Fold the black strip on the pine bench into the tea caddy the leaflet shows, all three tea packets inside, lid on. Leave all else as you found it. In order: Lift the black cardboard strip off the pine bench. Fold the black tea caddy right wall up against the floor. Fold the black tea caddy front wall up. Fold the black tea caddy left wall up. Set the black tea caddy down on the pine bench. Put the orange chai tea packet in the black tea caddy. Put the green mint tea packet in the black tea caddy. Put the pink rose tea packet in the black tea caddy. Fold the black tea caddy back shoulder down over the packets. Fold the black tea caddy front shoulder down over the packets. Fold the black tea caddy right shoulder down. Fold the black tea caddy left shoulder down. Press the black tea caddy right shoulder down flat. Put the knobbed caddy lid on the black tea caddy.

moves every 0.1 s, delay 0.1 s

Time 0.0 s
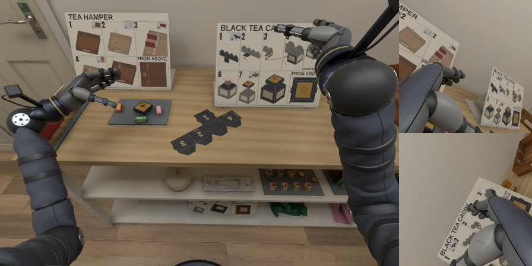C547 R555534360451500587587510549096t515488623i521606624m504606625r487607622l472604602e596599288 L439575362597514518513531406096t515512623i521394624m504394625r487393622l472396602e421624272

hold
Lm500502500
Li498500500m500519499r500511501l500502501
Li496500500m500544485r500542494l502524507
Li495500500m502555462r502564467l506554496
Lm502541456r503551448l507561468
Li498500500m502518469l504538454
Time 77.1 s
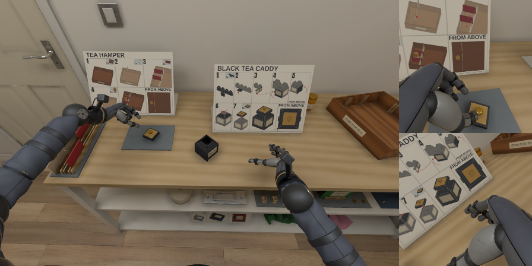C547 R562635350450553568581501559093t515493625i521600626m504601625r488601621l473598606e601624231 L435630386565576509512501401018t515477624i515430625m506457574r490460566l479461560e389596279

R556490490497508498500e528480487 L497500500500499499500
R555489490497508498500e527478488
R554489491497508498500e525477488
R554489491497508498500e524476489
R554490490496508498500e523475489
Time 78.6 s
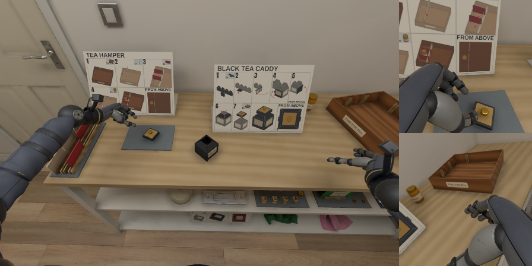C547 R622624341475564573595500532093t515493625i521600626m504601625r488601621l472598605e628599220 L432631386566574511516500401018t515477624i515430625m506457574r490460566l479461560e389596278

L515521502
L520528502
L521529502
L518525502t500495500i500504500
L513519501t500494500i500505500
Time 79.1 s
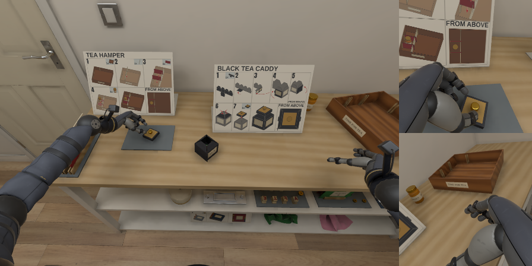C547 R622624341475564573595500532093t515493625i521600626m504601625r488601621l472599605e627599219 L441644388566574510515500401018t515476624i515430625m506457574r490460566l479461560e395602280

L509512500i500505500
L504507500t500495500i500505500
L502504500t500496500i500505500
Lt500496500i501505500
L500500500t500496500i501506500
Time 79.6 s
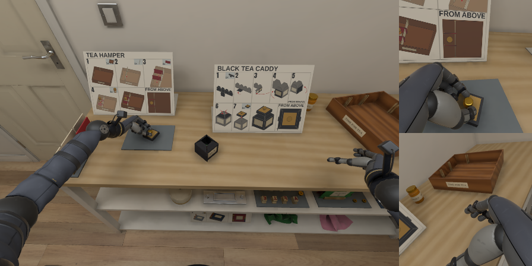C547 R622624341475564573595500532093t515493625i521600626m504601625r488601621l472599605e627599220 L445649388566574510516500401006t515468624i515437626m506457574r490460566l479461560e399605281

Lt500499500i500502500
Lt500492497i501508497m500500499r500500499l500500499
L500498500t501485494i502515494m500500497r500500497l501500497
L500496500t502480492i503519492
L500489500t502481493m500500497r500500497
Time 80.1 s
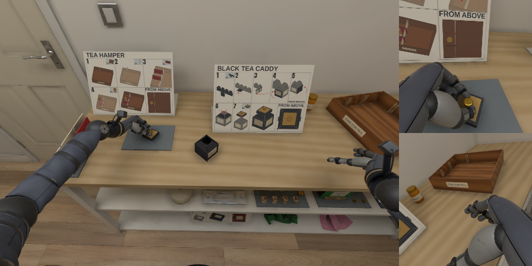C547 R622624341475564573595500532093t515493625i521600626m504601625r488601621l472599605e627599219 L445648388566574510516500401003t515467624i516440625m506456573r490460564l479461558e399605281

L501481500m500500497r500500497l501500498
L507471498500501500500m500500497l500500498
L516465495500503500500m500500497r500500497l500500498
L527465491500504500500m500500497r500500497l500500498
L538468488500506500500
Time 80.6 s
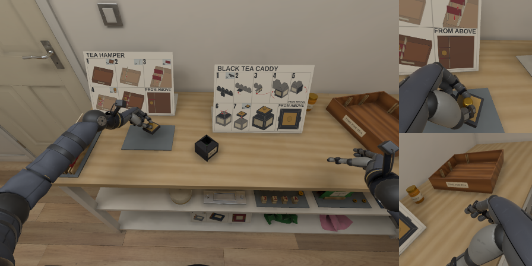C547 R622624341475564573595500532093t515493625i521600626m504601625r488601621l472599605e628599220 L449634387566574509513500401003t515466624i516440625m507456568r490460560l479461555e396602282

L546473486500507500500m500500497r500499497l500499498
L550477484500508500500
L553483483499508500500m500500497l500499498
L553488483500508500500m500499498r499499499l500499499e517504514
L554494483500508500500
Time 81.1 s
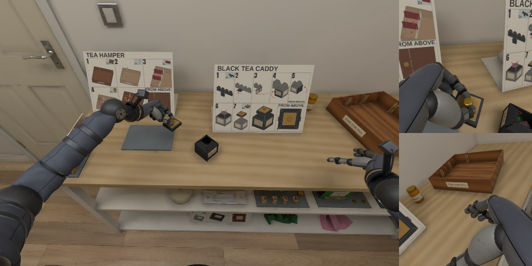C547 R622624341475564573595500532093t515493625i521600626m504601625r488601621l472599605e628599220 L476622379567575500500500400003t515466624i516440625m507456564r491459557l479460552e400602287

L554499483500508500500
L552505484500508499500t503482494m500500499r500498499l500499499
L546509486500507499500
L534510489500505500500
L521508493500503500500
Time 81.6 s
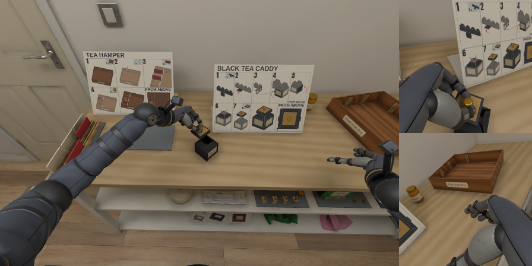C547 R622624341475564573595500532093t515493625i521600626m504601625r488601621l472599605e627599220 L503624370566574490486500401004t516466624i516440625m507455563r490457556l478458551e413607293

L510504496
hold
hold
hold
L500504501500500499500
L500509501500500498500
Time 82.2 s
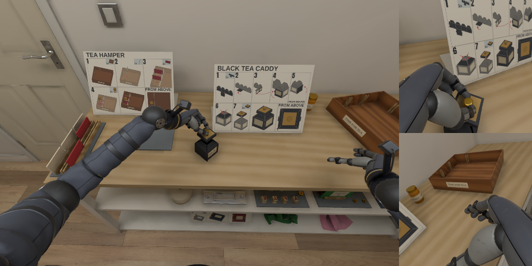C547 R622624341475564573595500532093t515493625i521600626m504601625r488601621l472599605e628599220 L507625369566574489484500401004t516466624i516440625m507455563r490457556l478458551e416609294

L499513501499500497500
L499514501
L500512501500500498500
L500510500
L500508499
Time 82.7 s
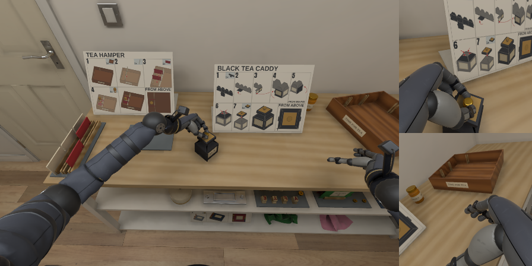C547 R622624341475564573595500532093t515493625i521600626m504601625r488601621l472599605e628599220 L507631370569572489484500401004t516466624i516440625m507455563r490457556l478458551e417611291

L500506499t501486495i502514495
L500504500t501495499i501505499
L500504500t500501500i500499500
L500502500t500502500i500498500
Lt500503500i500497500
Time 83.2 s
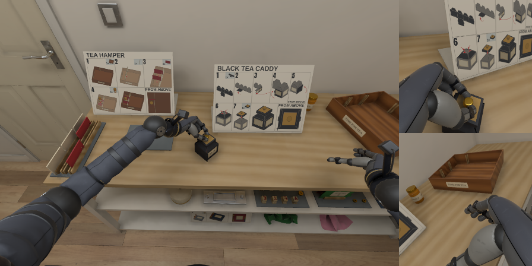C547 R622624341475564573595500532093t515493625i521600626m504601625r488601621l472599605e628599220 L507634370569571489484500401005t516467624i516440625m507455563r490457556l478458551e417612291

L500500500t500504500i500496500
L500499500t499506500i499493500m500501505r500502504l500502504
Lt499506500m500501504l500501503
Lt499504500m500502508r500502507l501502506
Li500499500m500502504r500500504
